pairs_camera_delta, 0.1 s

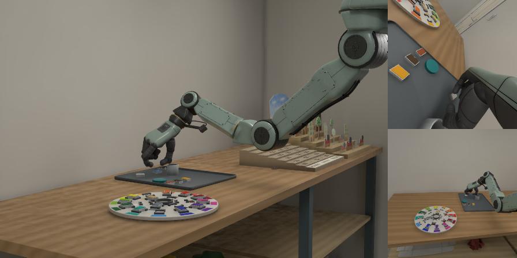R -136 133 1985, -21 92 34, -77 6 -63, 17, tips 22 31 129, 23 81 131, 8 53 89, -13 49 80. Base. Camera 364, 0 -100 -10

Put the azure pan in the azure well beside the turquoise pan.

position x=-3 y=+0 z=+40 rotation rx=+1.5 ry=-4.8 rz=+0.8 thumb thumb_x=+0 thumb_y=+0 thumb_z=+0 index index_x=+0 index_y=-1 index_z=+0 middle middle_x=+0 middle_y=+0 middle_z=+0 ring ring_x=+0 ring_y=+0 ring_z=+0 | base forward=+0 left=+0 turn_left=+0.0
